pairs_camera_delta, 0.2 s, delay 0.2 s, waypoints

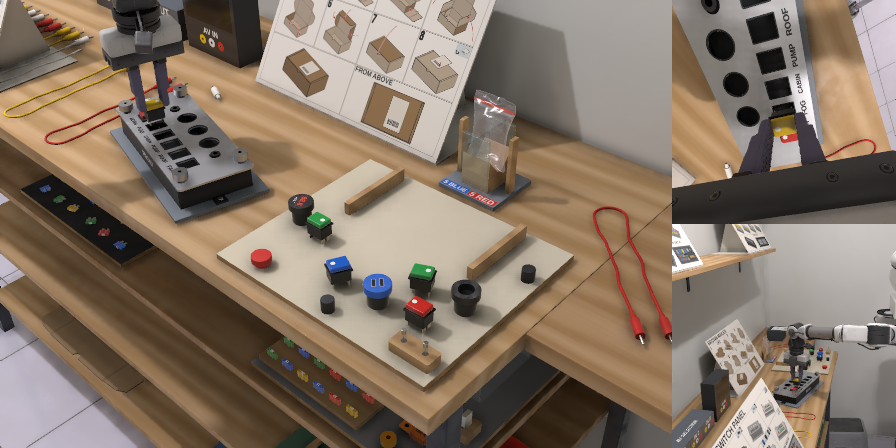R -284 -192 1345, 3 80 60, -87 31 -37, 26. Base. Camera 736, -4 -80 -60

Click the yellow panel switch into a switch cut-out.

position x=+1 y=+8 z=+6 rotation rx=+0.0 ry=-0.4 rz=-0.3 grip=-26 | base forward=+0 left=+0 turn_left=+0.0
